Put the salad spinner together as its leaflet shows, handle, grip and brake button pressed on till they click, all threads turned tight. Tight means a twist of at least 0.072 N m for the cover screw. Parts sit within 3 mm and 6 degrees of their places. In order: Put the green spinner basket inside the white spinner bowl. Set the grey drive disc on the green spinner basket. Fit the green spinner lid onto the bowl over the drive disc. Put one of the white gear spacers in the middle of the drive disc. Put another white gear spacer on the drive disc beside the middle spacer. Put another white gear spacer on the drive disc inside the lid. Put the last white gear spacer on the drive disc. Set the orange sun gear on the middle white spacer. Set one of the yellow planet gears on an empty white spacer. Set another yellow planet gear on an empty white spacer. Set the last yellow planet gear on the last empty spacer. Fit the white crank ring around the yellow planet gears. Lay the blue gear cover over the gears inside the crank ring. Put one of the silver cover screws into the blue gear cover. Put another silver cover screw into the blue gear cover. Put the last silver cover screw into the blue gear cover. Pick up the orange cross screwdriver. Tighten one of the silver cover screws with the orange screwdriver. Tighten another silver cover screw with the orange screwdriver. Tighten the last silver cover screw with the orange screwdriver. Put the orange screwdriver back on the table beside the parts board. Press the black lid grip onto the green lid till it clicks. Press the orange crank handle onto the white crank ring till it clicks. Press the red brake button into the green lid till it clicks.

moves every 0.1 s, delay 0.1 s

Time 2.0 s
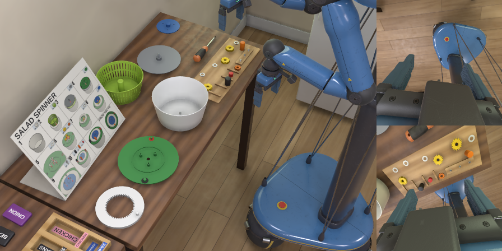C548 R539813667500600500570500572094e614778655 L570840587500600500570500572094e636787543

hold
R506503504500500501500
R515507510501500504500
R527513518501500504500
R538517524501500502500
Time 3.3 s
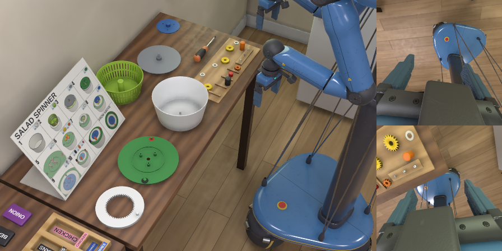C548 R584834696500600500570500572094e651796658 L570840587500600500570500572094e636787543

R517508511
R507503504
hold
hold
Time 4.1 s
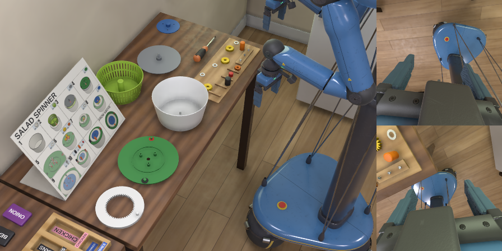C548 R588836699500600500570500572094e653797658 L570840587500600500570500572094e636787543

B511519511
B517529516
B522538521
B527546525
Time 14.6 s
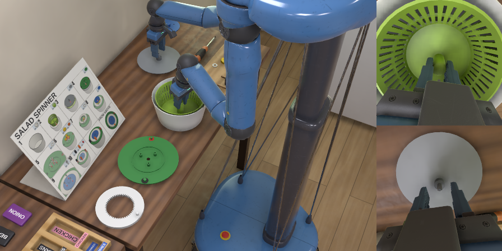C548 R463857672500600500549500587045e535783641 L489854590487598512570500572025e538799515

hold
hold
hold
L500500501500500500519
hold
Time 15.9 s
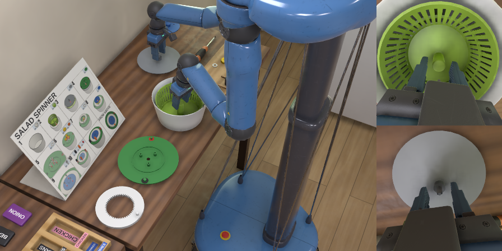C548 R464863672500600500549500587045e534782641 L489848590487598513570500572044e538799515

R500508501 L497458495499498499500
L493469483499495498500
L486483468498491496500
R500499499 L478495453497486495500
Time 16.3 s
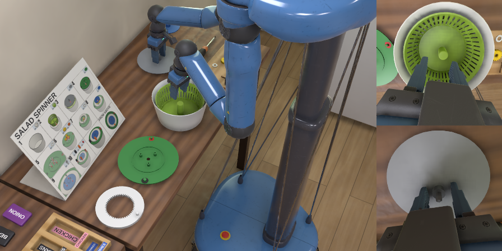C548 R464865673500600500549500587045e533781642 L486834585488599512566499575044e538799517

L472502444497483494500
L469507441496482494500
L470512442495482495500
L473517445495483495500
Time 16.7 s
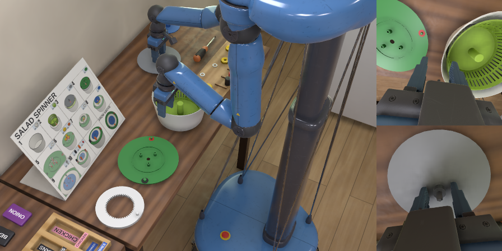C548 R464865672500600500549500587045e533781642 L473836558496600504542498591044e543799519

L480521454496487496500
L488525470497492498500
R500499500500500500460 L495521484498495500500
R500499500500500500460 L499510494
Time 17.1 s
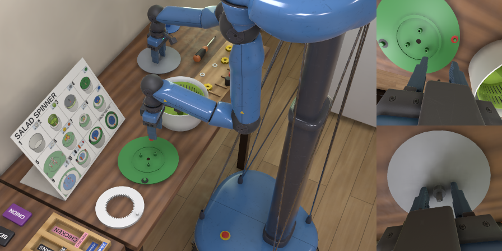C548 R463865673500600500549500587045e533781642 L467846544500600501528499596044e543799522

R501500500500500500460
hold
R500500500
R500499500500500500469
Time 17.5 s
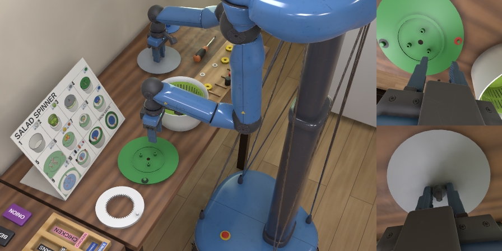C548 R464865673500600500549500587024e533781642 L467846544500600500528500596044e543799522

hold
R500500500
hold
hold
hold
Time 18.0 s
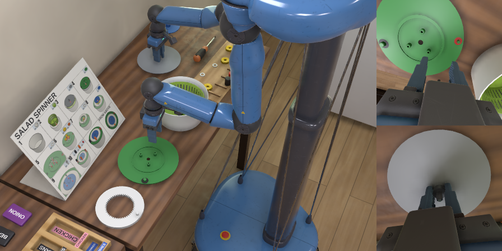C548 R464865673500600500549500587023e533781642 L467846544500600500528500596044e543799522

hold
L500501500
hold
L500500500
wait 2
R500496500
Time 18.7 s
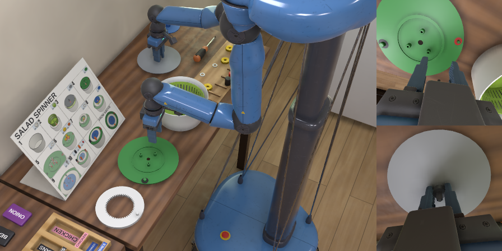C548 R464865673500600500549500587023e533781642 L467846544500600500528500596044e543799522

R500491499
R501478495500499500500
R504465487500498500500
R508457474500495500500
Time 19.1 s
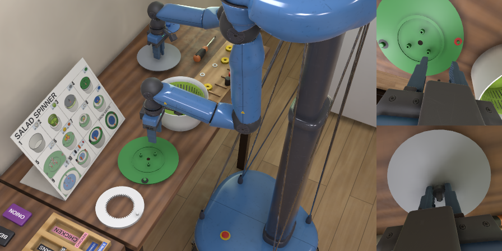C548 R464856670500600500547500588023e537785639 L467846544500600500528500596044e543799522

R511455460499492500500
R514459451499490500500
R516466446500489499500
R516472443500489499500
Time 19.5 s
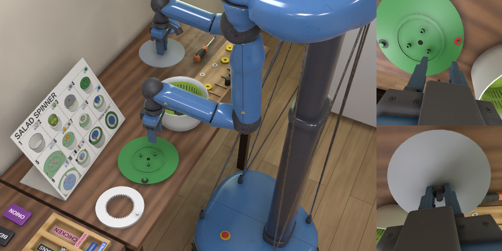C548 R470838650499600500535500594023e547791630 L467846544500600500528500596044e543799522

R516476441499488500500
R517481439500488502500
R516485438500488504500
R516487437499487505500
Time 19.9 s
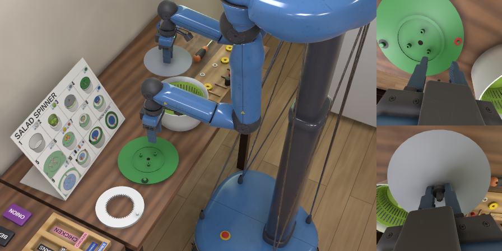C548 R478829624496600501517500598023e556795621 L467846544500600500528500596044e543799522

R517490437499487505500
R518497437499487502500
R517505440499488499500
R513518454500491495500
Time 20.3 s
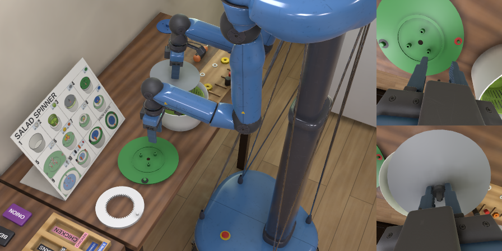C548 R485827601492600499500501600023e562797616 L467846544500600500528500596044e543799522

R510528470501494492500
R505522485
R501510495500499498500
hold
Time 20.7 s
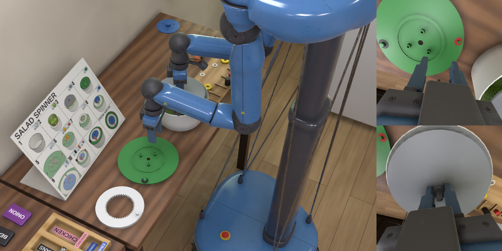C548 R488837590500600500493500600023e562797613 L467846544500600500528500596044e543799522

hold
hold
hold
R501505500
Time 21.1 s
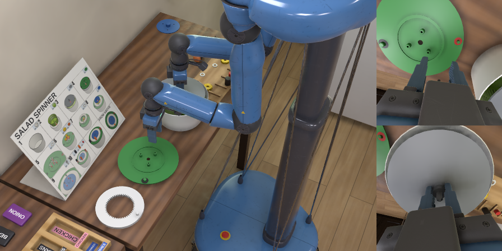C548 R488837590500600500493500600023e562797613 L467846544500600500528500596044e543799522

R501512501
R501515501
R501515500
R501510500
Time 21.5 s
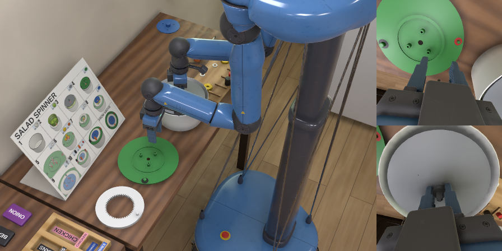C548 R489842590500600500493500600023e563797614 L467846544500600500528500596044e543799522

hold
hold
R500501500500500500517
hold
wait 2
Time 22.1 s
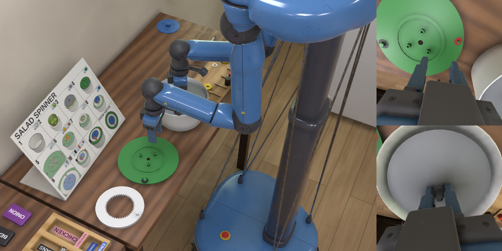C548 R489843590500600500493500600023e564797614 L467846544500600500528500596044e543799522

hold
hold
hold
hold
R500491500
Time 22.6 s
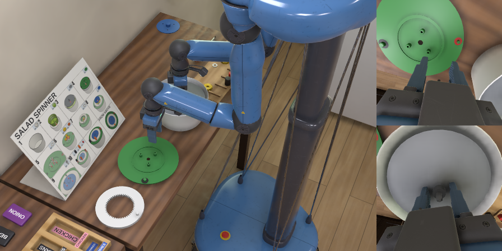C548 R489843590500600500493500600040e564797614 L467846544500600500528500596044e543799522

R500473500
R503466504499501502500
R508473512499502505500
R518486523499503505500
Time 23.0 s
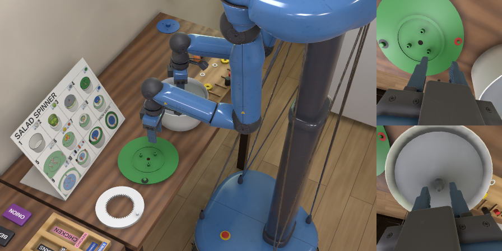C548 R490833591498600499494501600040e565798615 L467846544500600500528500596044e543799522

R528498536499504502500
R535507545500505499500
R538511548501505497500
R538516546502505496500
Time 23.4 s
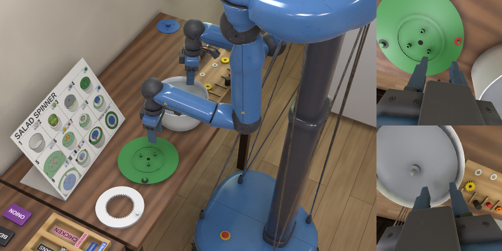C548 R502833608496600498500502600040e582800620 L467846544500600500528500596044e543799522

R535522542501505496500
R526526532501504498500
R515528519501503499500
R506522509
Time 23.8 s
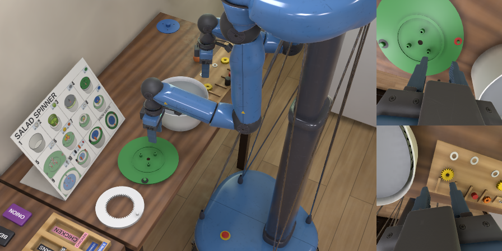C548 R515842624500600499507501600040e594799619 L467846544500600500528500596044e543799522

R502510503
hold
hold
hold
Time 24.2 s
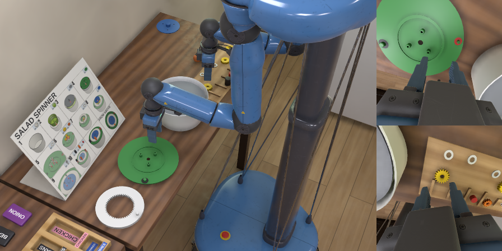C548 R516847625500600500508500600040e595799619 L467846544500600500528500596044e543799522

B497501500
B490505500
B479511500
B469516500
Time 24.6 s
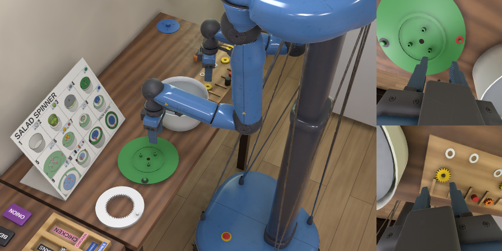C548 R518847622500600499508501600040e597799615 L469847541500600499528500596044e546799518

B461519500
B456522501
B455523501
B457522500
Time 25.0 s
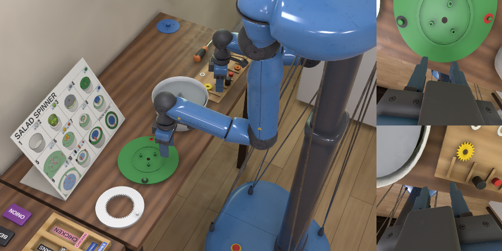C548 R531846604500600500507500600040e609799598 L482846522500600500528500596044e558799501

B461519500
B468516500
B478512500
B488507500
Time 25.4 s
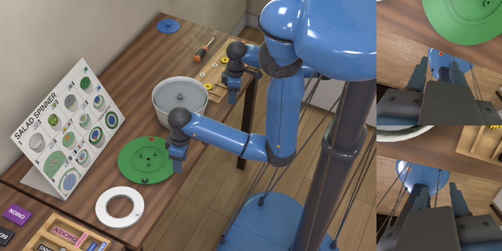C548 R540846590500600500507500600040e619799585 L492846509500600500528500596044e567799487

hold
hold
hold
hold
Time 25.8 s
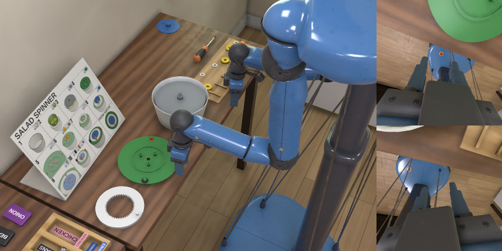C548 R540847590500600500507500600040e619799584 L491846509500600500528500596044e568799486

hold
hold
hold
hold
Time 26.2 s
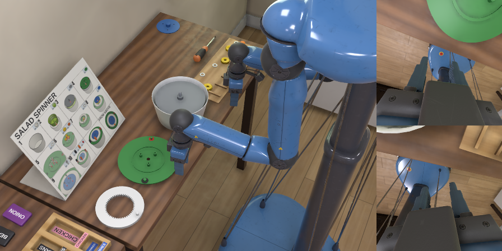C548 R540846590500600500507500600040e619799584 L492846508500600500528500596044e568799486

hold
hold
L492502508500509500536
L484505515500518500500
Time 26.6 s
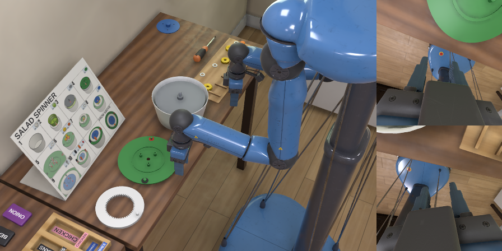C548 R540847590500600500507500600040e619799584 L490847510500600500533500594044e566799487

L475508522500527500500
L467510528500535500500
L463511533500539500500
L462511534500541500500
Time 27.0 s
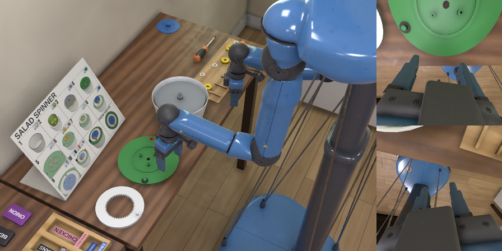C548 R540846590500600500507500600040e619799584 L477851521500600500574500567080e551799492

L464510533500540500500
L467509530500536500500
L474507523500528501500
L482505515501520501500
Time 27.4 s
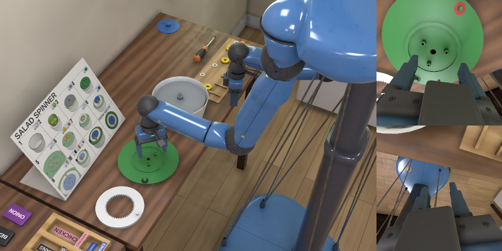C548 R540846590500600500507500600040e619799584 L462856534500600499598500520080e534796500

L491502507501510500500
L498500502
hold
L500500500500500501500
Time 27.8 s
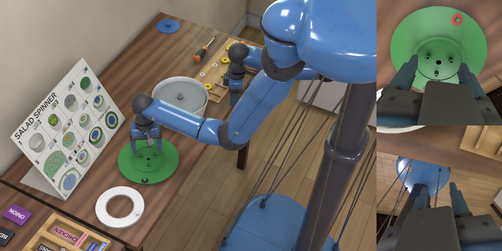C548 R540846590500600500507500600040e619799584 L460856536500600500599499511080e532795501

hold
L501501500
L501510500
L501520500
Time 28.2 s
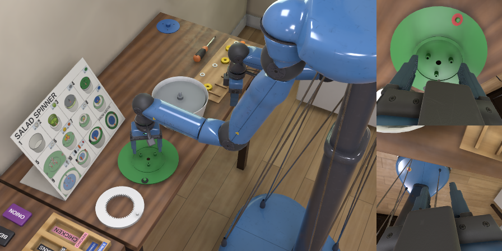C548 R540846590500600500507500600040e619799584 L460857536500600500599500511080e532795501

L501518500
L500511500
L500505500
hold
